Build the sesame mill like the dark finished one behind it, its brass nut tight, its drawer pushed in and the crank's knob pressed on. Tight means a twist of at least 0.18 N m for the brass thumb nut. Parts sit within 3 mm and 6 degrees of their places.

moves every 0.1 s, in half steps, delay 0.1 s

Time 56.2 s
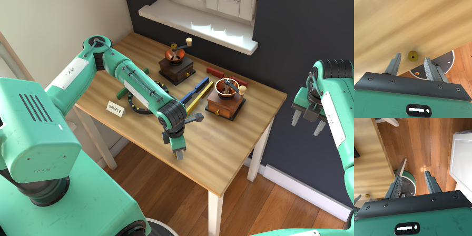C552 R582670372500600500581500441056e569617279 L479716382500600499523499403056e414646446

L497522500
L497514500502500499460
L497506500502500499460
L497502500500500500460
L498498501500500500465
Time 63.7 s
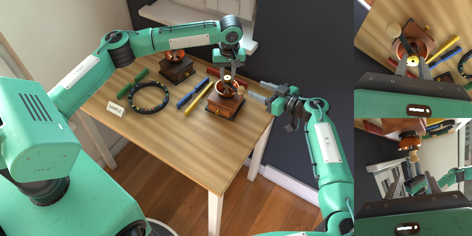C552 R552673419435521573425500434056e571654287 L529684441500600500401500516027e436634434

L499504498500618497500e506510498
L499506498500616497500
L498506497500612497500e506502498
L496504498499572498500
hold
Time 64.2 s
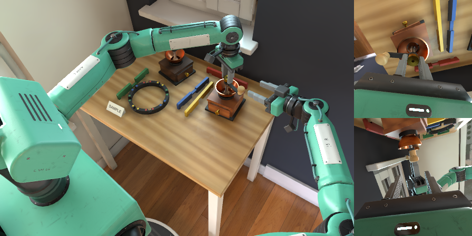C552 R552673419436520574425500434056e571654287 L530684441500600500464500593027e437634434

hold
hold
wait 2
R494498502
hold
hold
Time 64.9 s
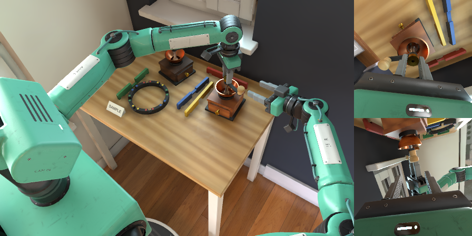C552 R552673419435520574425500434056e571654287 L529684441500600500475500597027e436634435

hold
R492500503500502500500 L498504497500500500510
R488504507500504500500 L498504497500494500500
R478512514499508498500 L497504500498456501500
R469518519499510498500 L497498500498414501500
R464520523500512500500 L496496498500390500500
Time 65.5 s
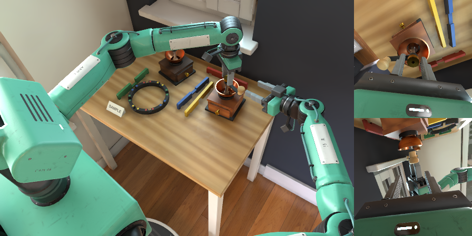C552 R550675421438521575423500436056e571655287 L530685441500600500464500593037e436635434

R467520523500512500500 L496496498500388500500e503496498
R472516522 L497496500500388500500
R477514520500504500500 L497496500498386501500
R482512519 L497496500498386501500
R483510518 L497496500498386501500e505498496
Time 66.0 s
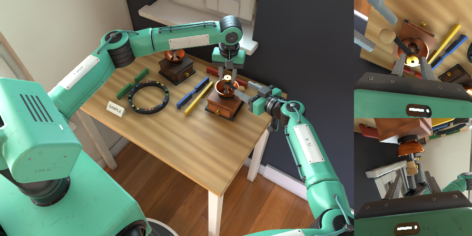C552 R543680426443521580418500442056e570658290 L529684441500600500404500529037e436634435

R488506514 L497498500501386502500
R493502508499500498474 L497498500500388503500
R494500502 L498498497498388501500e506498495
L499498498500386500500
L497496500500388500500
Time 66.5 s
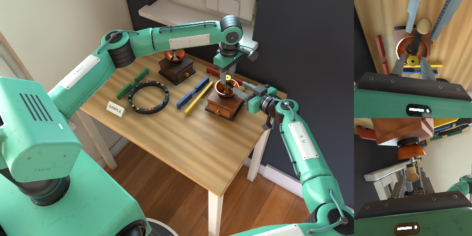C552 R540682430444521580418500443030e569658293 L530684441500600499433500425037e436634434

L496498498498388501500e505500496
L496498498498386501500
L497498500498386501500
L497498500498386501500e506498495
L497498500498388501500
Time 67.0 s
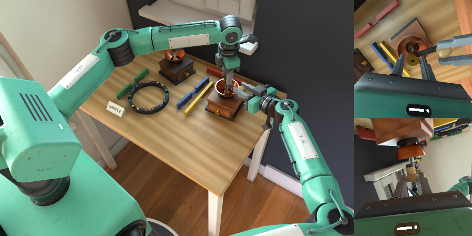C552 R540682430444521580418500443030e569658293 L529684441500600500520500402037e436633435

L499498498500388500500
L497500500500386503500e508502494
L497498500498386501500
L499498498500386500500e506494495
L496498498500388500500
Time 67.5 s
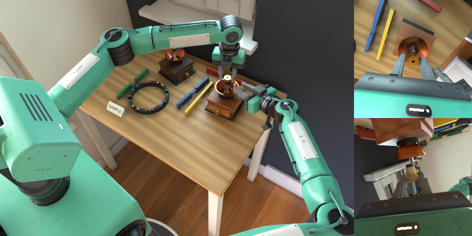C552 R540682430444521580418500443030e569658293 L530684441500600500597500476037e436632434

L496496498498386501500
L497498500498386501500e506498495
L497498500498386501500
L497496500500386500500
L497498500500396500500e505498496
